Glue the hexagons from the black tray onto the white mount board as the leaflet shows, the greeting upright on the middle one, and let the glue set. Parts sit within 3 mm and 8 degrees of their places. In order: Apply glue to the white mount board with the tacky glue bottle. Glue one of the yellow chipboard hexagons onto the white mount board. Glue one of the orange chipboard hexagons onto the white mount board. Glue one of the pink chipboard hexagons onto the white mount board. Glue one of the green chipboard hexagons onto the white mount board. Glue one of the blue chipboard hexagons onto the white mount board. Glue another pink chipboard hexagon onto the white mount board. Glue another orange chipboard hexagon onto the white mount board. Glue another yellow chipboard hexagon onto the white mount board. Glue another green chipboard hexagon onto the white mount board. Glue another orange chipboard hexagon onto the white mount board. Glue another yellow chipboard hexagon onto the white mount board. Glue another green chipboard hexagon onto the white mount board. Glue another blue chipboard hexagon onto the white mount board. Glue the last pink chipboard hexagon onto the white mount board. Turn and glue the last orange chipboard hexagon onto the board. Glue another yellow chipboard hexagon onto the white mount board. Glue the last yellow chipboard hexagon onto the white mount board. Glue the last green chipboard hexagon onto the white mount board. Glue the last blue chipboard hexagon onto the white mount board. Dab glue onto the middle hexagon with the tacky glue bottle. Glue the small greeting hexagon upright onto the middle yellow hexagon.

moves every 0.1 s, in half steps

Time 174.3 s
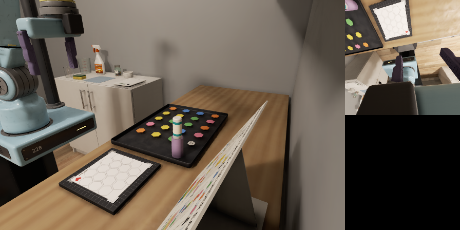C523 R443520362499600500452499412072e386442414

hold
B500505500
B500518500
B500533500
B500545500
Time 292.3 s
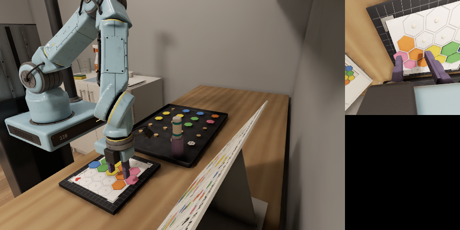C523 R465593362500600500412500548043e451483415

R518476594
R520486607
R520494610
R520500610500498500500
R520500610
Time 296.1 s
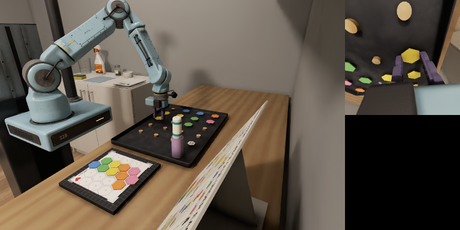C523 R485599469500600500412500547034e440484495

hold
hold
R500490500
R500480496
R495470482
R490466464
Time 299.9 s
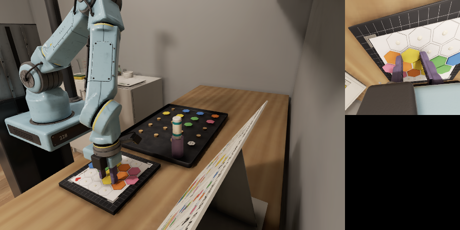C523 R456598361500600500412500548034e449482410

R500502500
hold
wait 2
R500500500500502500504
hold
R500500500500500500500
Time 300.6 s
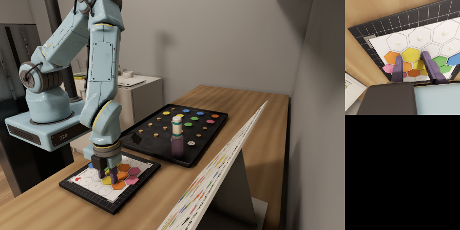C523 R456599361500600500413500549038e449482410

hold
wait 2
R500492500
R502484504500500500505
R508474516
R517466532
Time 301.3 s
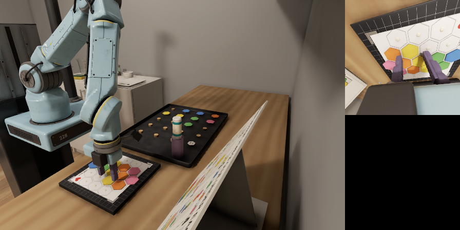C523 R456595362500600500412500548043e448480413

R532468560
R546478582e511482580
R553488592e515492585
R553496592e514498581
R553500592e512500578
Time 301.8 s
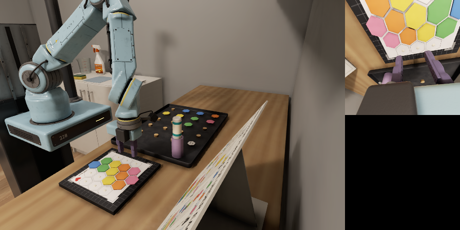C523 R468590383500600500413500548043e451476433

R556500593e511504576
R559500591502498499500e510508574
R561500590
R559500586
R560500588
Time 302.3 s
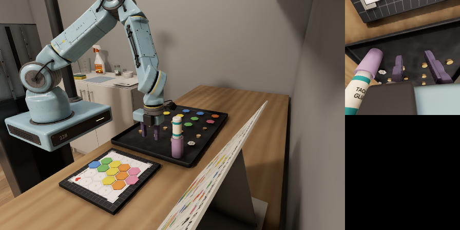C523 R482590405500600500412500548043e453479453

R562500587
R564502586
R567500587
R567500584
R568500582
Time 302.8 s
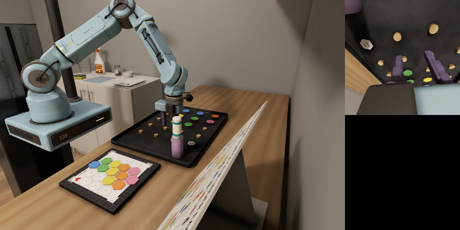C523 R501590430500600500412500548043e454485470

R568504582500498500500
R564510574
R557516565
R544522549
R528522531
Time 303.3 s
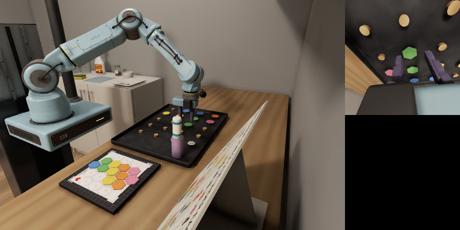C523 R518593449500600499412500547043e457496480

R512514514
R505506504
hold
hold
hold
hold
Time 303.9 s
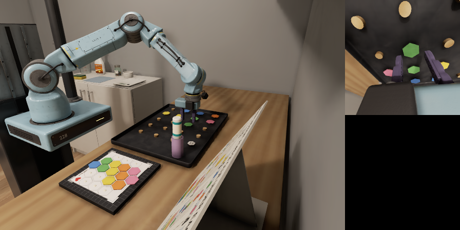C523 R519595451500600500412500547043e458498480

hold
R499512498
R499522498
R499522498e508518502
R500514500e505514504
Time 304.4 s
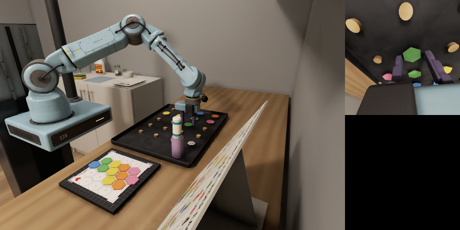C523 R519599450500600500412500547043e459501480

hold
R498502501
R496500502500500500489
hold
hold
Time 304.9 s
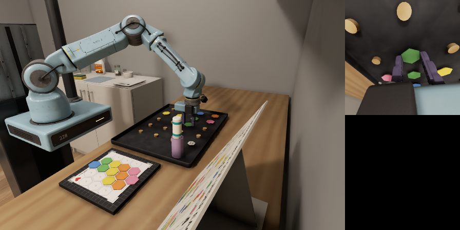C523 R519600451500600500412500547034e459501481

hold
hold
R500500500500500500497
hold
hold
R500490500
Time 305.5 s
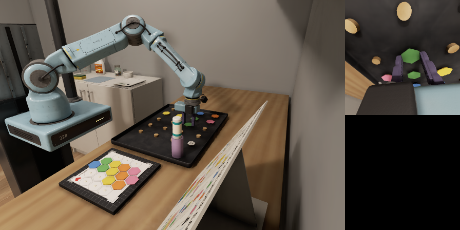C523 R519600451500600500412500547034e459501481

R498480496
R488470486
R476464472
R458468450
R442476429
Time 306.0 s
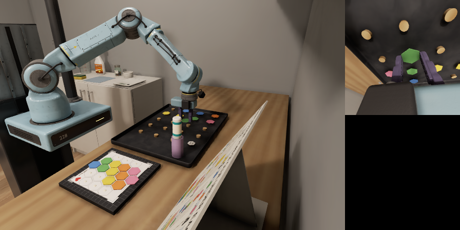C523 R514592445500600500412500547034e456493478

R433486416
R434494418
R432498418
R430500415
R430500415e495474444
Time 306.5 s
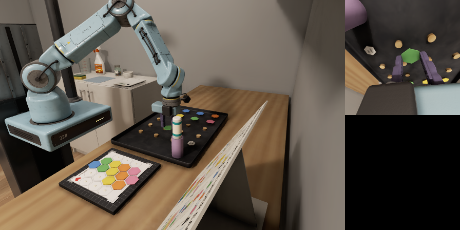C523 R495590422500600500412500547034e453482464

R431500417e495478444
R431500417
R431500417
R433500416500502500500
R431500417
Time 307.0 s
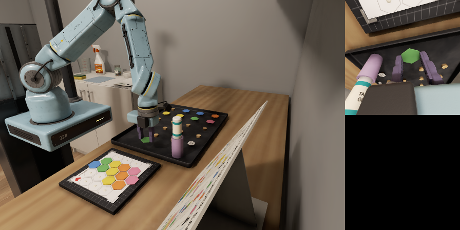C523 R476590399500600500412500547034e451476446

R432500418
R432500418498500501500
R430500415
R432502418
R435508421
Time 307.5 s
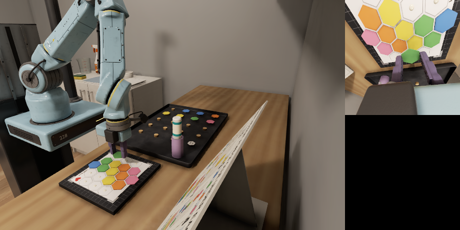C523 R459590379500600500412500547034e446473425

R443516431
R460520451
R474522468
R488516486
hold
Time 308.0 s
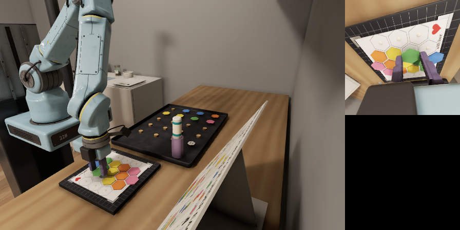C523 R448595365500600500412500548034e444476411

R500500500
hold
hold
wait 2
R500510500
R499518498
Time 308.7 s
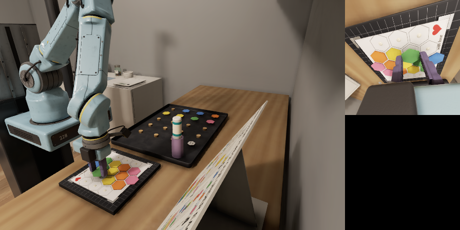C523 R448596365500600500412500548034e444477411

R499516498
R498510501
hold
R500502500
hold
hold
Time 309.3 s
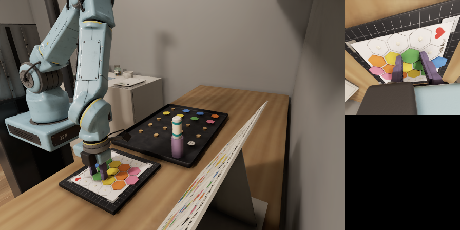C523 R448599365500600500412500548034e445478409

R500500500500502500504
hold
R500500500500500500500
hold
hold
hold
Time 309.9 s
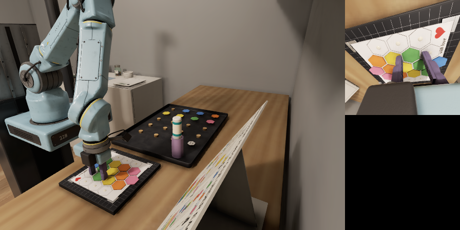C523 R447599365500600500412500548038e445478409

R500494500
R502484504500500500505
R508472516
R520466533
R534470559
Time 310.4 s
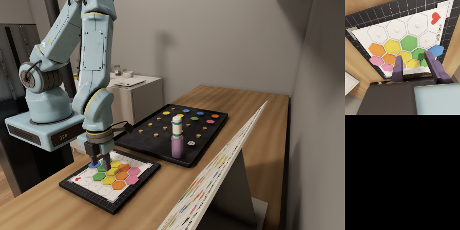C523 R450592370500600500412500548043e444475415

R546478582e515484583
R551488593
R554496594
R553500592
R555500595
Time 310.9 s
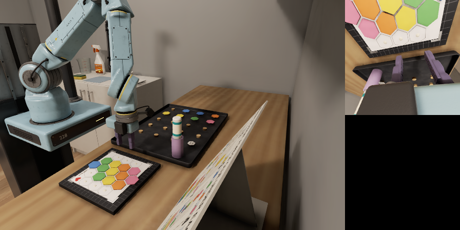C523 R464590395500600500412500548043e448472437

R553500596
R551500593
R553500592
R553500592
R554500594502498499500
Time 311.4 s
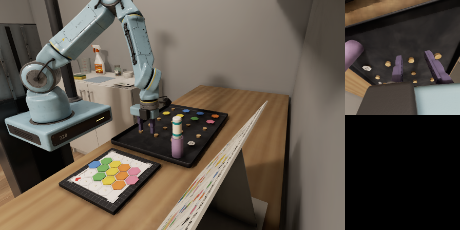C523 R479590420500600499412500548043e448474459

R552500594
R551500593e496524577
R555500595
R554500594
R551500593
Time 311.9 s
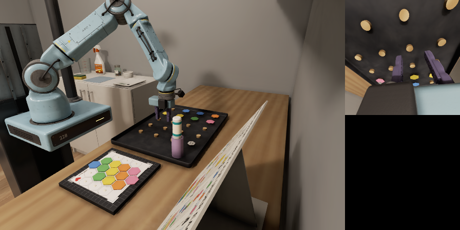C523 R492590443500600500412500548043e447480479

R551500593
R553500592
R553500592
R552500594
R552502594
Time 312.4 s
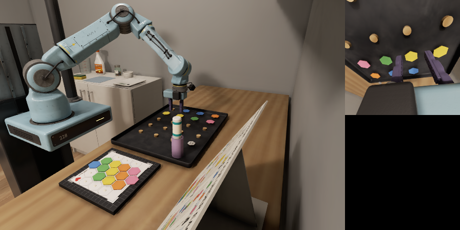C523 R508590471500600499412500548043e446489493

R551504593
R549510587
R542514575
R534520555
R521524536
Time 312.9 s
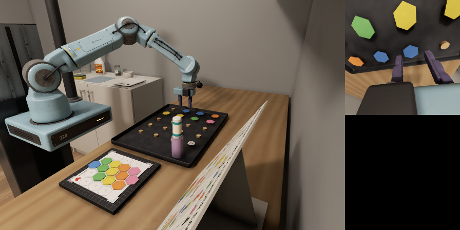C523 R519594490500600499412500548043e448501501

R510516515
hold
R500500500
R500502500
hold
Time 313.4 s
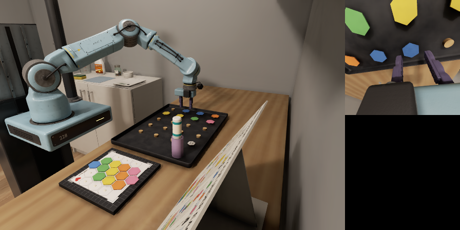C523 R519595492500600500412501548043e448504501

R499500498501500502500
R500500500
hold
R500500500
hold
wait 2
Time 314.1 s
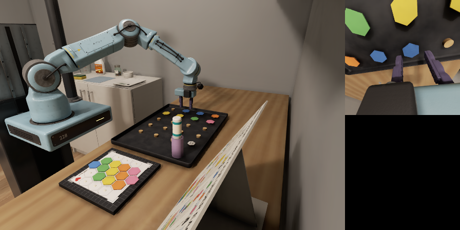C523 R519595491500600500412500548043e449504501

R500512500
R501522497
R501522497
R500514500
hold
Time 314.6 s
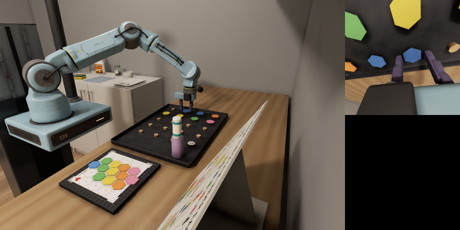C523 R519600491500600500412500548043e450506501

R496502502
R496500502500500500489
hold
hold
hold
hold
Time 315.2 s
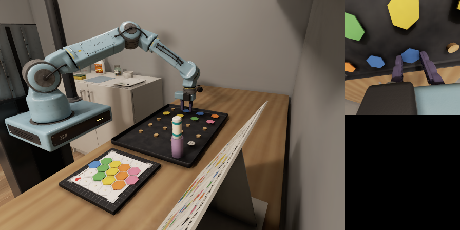C523 R519600491500600500412500548034e449506501

R500500500500500500497
hold
hold
R500490500
R498480496e493490504
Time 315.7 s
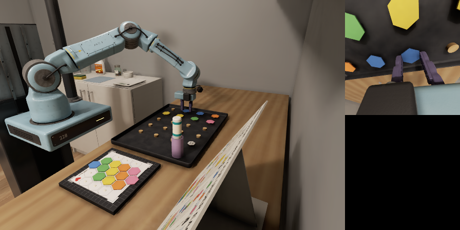C523 R519600491500600500412500548034e449506501

R490470485
R480466470
R466466444
R450474422
R444486412
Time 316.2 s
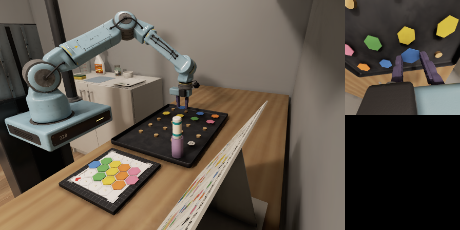C523 R512591480500600500412500548034e446494498

R442494408
R441500409
R441500411
R441500409
R443500410
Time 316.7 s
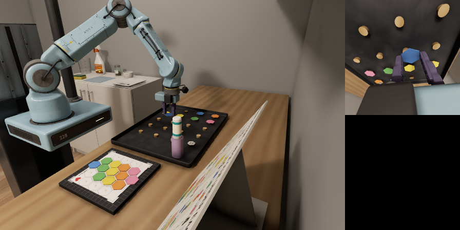C523 R497590458500600500412500547034e445482486

R443500410e502472449
R441500411e503474446
R441500409
R441500409499502498500
R441502409
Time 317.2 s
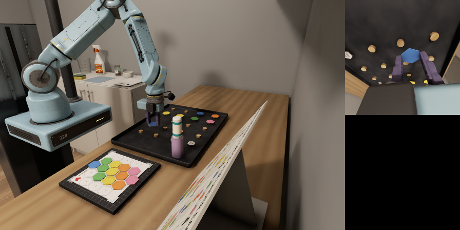C523 R481590434500600500412500547034e446474469

R441500409
R443500410
R441500409
R441500409
R441500409498500501500
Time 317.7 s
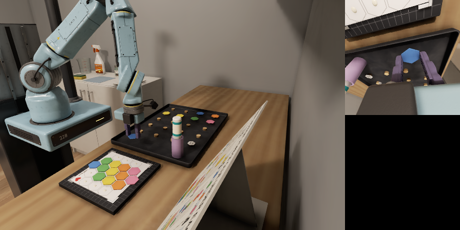C523 R465590409501600500412500548034e446469446

R443500410
R441500411
R441500409
R442502413
R447508417e491512428
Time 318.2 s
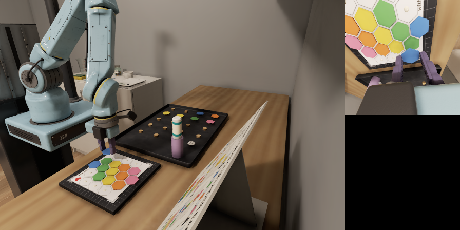C523 R448590382500600500412500548034e442469423

R452516426e494518433
R464520445e494518442
R477522465e496516459
R491514482e499512478
R497506495e501504493
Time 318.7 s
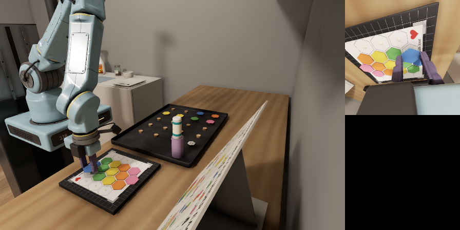C523 R439595370500600500412500548034e440473410

Re502500499
hold
hold
hold
hold
R501510502500498500500
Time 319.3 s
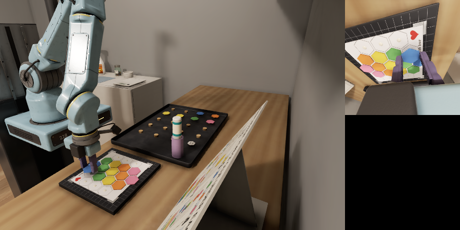C523 R439595370500600500412500548034e441473410

R500518504
R499516503
R500510500
hold
hold
hold
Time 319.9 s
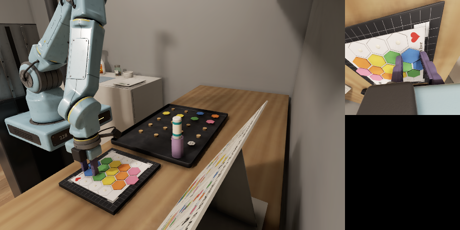C523 R439599370500600500412500547034e441475408

R500500500500500500504
hold
hold
hold
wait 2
R500494500
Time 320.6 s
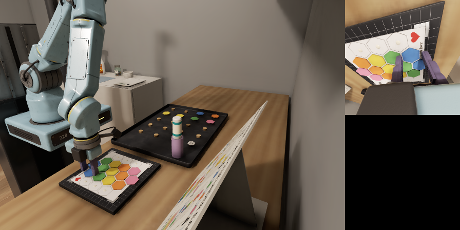C523 R439598370500600500412500547038e441475408

R502484504500500500505
R512472514
R528466528
R550470548
R570478567
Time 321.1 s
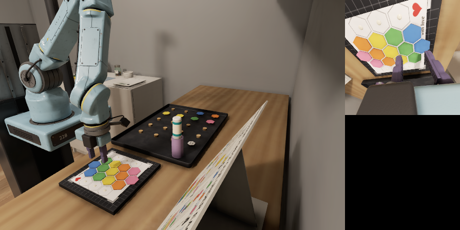C523 R445592376500600500412500547043e442471418

R577488577
R577496577
R578500574
R583500576
R582500574
